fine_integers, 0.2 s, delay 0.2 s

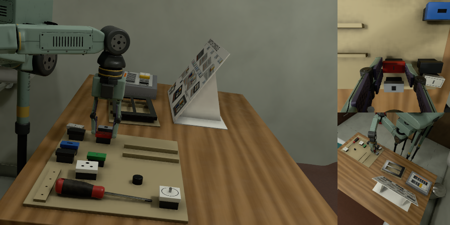R 534 -126 50, 0 0 -100, -96 -29 0, 44. Base. Camera 939 -1144 454, -21 93 -29, 96 26 14
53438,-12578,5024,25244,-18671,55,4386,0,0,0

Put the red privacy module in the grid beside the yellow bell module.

53382,-12073,8785,25246,-18665,70,3299,-13,8,0
